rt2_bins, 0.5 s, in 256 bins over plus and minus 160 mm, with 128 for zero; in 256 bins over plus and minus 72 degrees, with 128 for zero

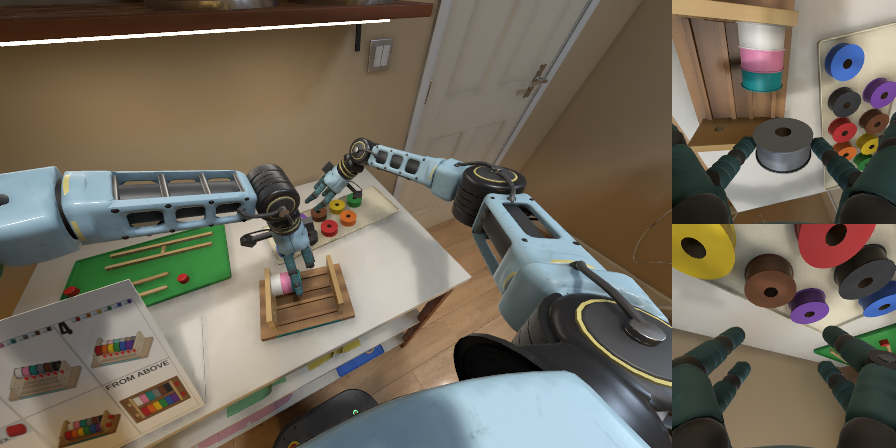R 661 -211 884, 35 54 -76, -77 63 10, 67, tips 18 -42 131, 19 42 131, -19 41 131, -19 -41 131. L 444 -83 925, 15 -12 -98, 98 -11 17, 112, tips 19 92 116, 19 -95 112, -19 -35 131, -19 34 131. Base. Camera 127 -34 1362, 61 -28 -74, -41 -91 0

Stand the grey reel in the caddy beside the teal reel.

0 133 130 120 124 125 132 103 128 128 128 128 128 128 128 128 128 128 128 128 122 134 125 133 129 125 0 128 128 128 128 128 128 128 128 128 128 128 128 128 128 128
